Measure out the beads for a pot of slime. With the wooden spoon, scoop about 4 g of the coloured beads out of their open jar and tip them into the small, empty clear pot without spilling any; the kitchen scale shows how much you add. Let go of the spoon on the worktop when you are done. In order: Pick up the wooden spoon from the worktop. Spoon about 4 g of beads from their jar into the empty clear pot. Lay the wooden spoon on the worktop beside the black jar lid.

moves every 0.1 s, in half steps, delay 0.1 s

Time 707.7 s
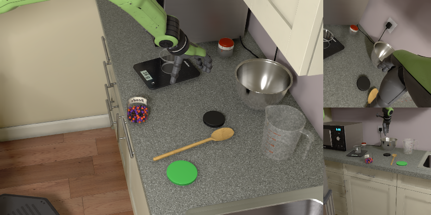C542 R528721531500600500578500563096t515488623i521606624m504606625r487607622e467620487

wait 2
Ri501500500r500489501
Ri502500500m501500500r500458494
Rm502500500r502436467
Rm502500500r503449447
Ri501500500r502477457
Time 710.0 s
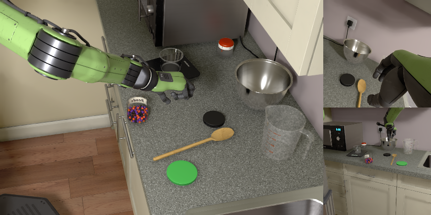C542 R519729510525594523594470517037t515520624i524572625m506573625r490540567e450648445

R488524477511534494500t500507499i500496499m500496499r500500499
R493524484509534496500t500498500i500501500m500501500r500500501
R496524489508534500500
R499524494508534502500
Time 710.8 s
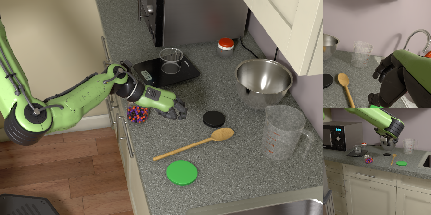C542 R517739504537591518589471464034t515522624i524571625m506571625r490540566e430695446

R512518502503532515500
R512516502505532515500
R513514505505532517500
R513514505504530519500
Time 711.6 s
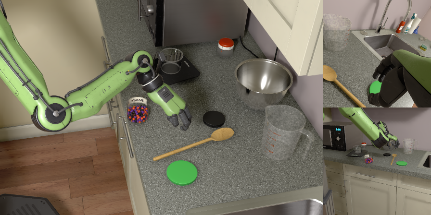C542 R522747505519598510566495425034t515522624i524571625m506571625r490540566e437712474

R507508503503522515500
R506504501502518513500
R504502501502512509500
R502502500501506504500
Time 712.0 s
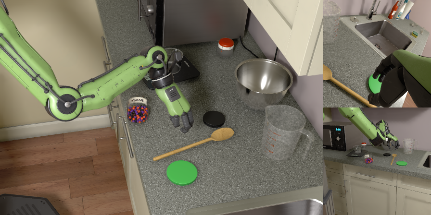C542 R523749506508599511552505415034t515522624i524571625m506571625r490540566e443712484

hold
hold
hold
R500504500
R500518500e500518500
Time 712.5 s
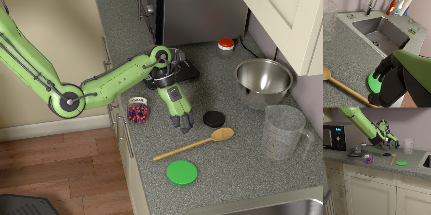C542 R523750506506599511550506413034t515522624i524571625m506571625r490540566e444711486

R498536500e500536500
R500548500e498544500
R502550502e498544502
R500546502e500544500
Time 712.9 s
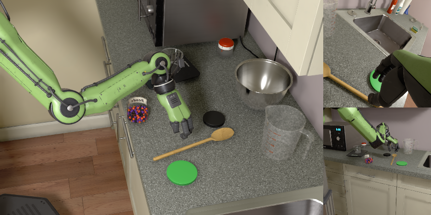C542 R523757506506599511550506414034t515522624i524571625m506571625r490540566e444718485

R498542502e500544500
R500536500e502542498
R500524500e502532498
hold
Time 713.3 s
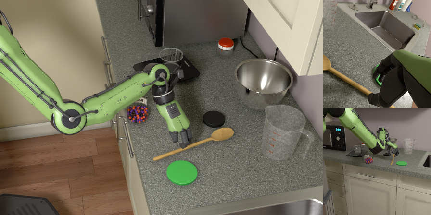C542 R523767506506599511550507414034t515522624i524571625m506571625r490540566e444727486

hold
hold
hold
hold
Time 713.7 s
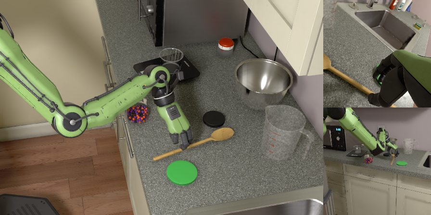C542 R523767506506599511550506414034t515522624i524571625m506571625r490540566e444729485

R500510498
R500520498
R500530498502500498500
R502534498
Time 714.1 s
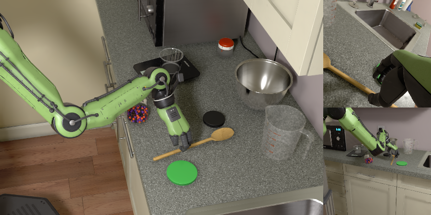C542 R523770506506599511550507414034t515522624i524571625m506571625r490540566e443729486

R500532498502500498500
R500528498
R500522500502498500500
R500516500
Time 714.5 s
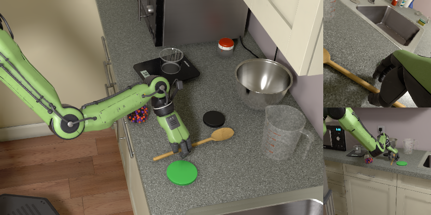C542 R524777506507599513550508414034t515522624i524571625m506571625r490540566e442731486

R498508500
hold
Rm500501501
hold
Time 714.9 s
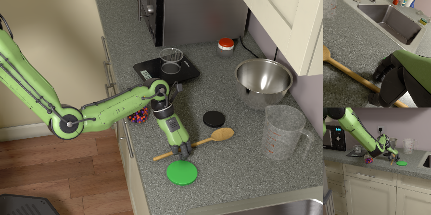C542 R524778506507599514551508414034t515522624i524571625m506571624r490540566e441731486

Rt500503500i500496500m500498501
Rt500504500i500495500m500497501
Ri500495500m500497501
Rt500503500i500495500m500496500
Rt500503500i500495500m500496500
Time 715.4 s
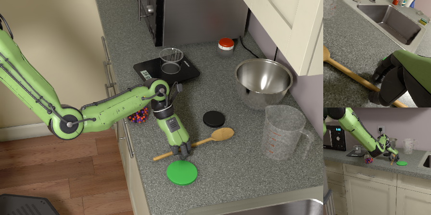C542 R524778505507599513551508414026t515526624i524566625m506568625r490540566e441731486

Rt500503500i500495500m500496500
Rt500503500i500495500m500496501
Rt500503500i500495500m500497501
Rt500504500i500495500m500497501
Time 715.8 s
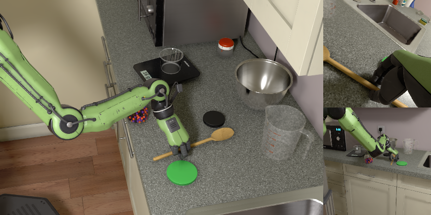C542 R524778505507599513551508414018t515529624i524560626m506563625r490540566e441731486

Ri500495500m500496500
Rt500504500i500494500m500496500
Rt500499500i500497500m500496500
Ri500500499m500496500
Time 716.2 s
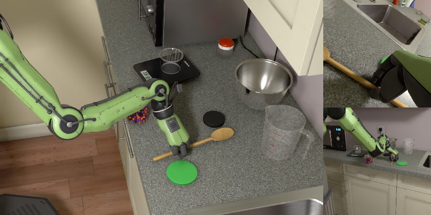C542 R524778505507599513551508414010t515532624i524555626m506558625r490540566e441731486

Rm500496501
Rm500496500
Rm500496501
R500502502t500503500i500499500m500501500
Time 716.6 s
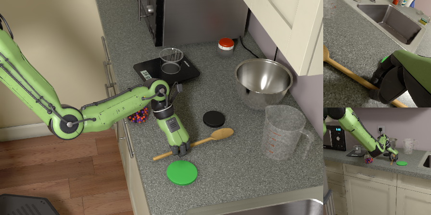C542 R524778506507599513551508414010t515530624i524555625m506554625r490540566e441731486

Rt500509498i499497499m500499499r500500498
Rt501514496i499495498m500498498r500500497
Rt501513496i499495498m500496498
Ri499494498m499494497r500500497
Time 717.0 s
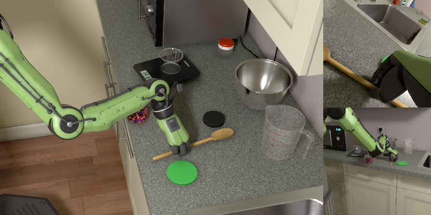C542 R524778506507599514551508414007t515532624i524554625m506554624r490540564e441731486

Rm499494498r500500497
hold
Rm500495498r500500497
hold
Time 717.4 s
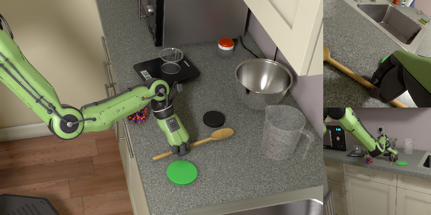C542 R524778506507599514551508414006t515532624i524554625m506553625r490540561e441731486

Rr500501497
R494502497498498502500
R487500493495496505500
R474500485491490506500r500501498
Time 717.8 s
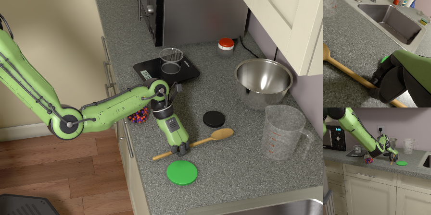C542 R523778505506599513552508415006t516532624i524554625m506553625r490541558e441731486

R465500481487484506500
R461502478487480504500
R461502478485476503500
R467502481485474503500
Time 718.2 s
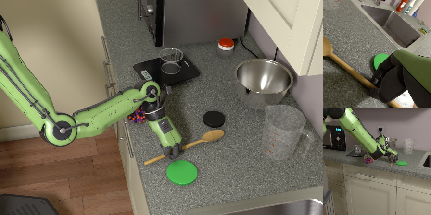C542 R516778501501600504562502421006t516532624i524554625m506553625r490542556e437733480

R470504484487474504500
R474504485487472504500t498512497r500501500
R476504485487472506500
R478504486487474506500
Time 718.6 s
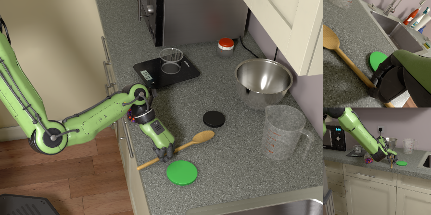C542 R510778497500600494576497436006t518533624i524556625m506551624r490543556e431733471

R480504486487474504500t496511496i498492497m500498499
R484504489489474504500
R488506489489478504500
R493506493491484502500t494510497i498492497m499500500
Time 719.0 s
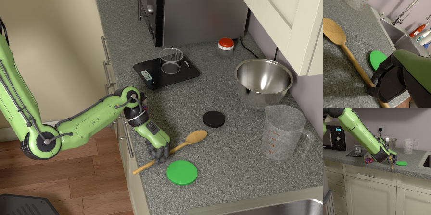C542 R506778495499599486587494451005t518534624i524557626m506551624r490543556e428731466

R497506495496488501500
Rt494509497m500498499
R497506495498498502500
hold
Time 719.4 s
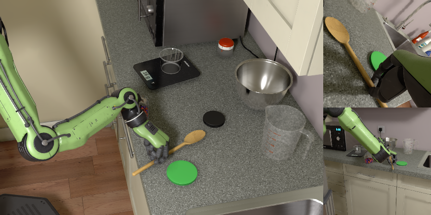C542 R505778494500599483590493457005t518534624i523558626m506550623r490543556e427731463

Rt493509497i499489497
Rt495507498i499492497
Rt498502499i500497499m500500499
Rt500499500i499501500m500501500
Rt500498500i499502500m500503500
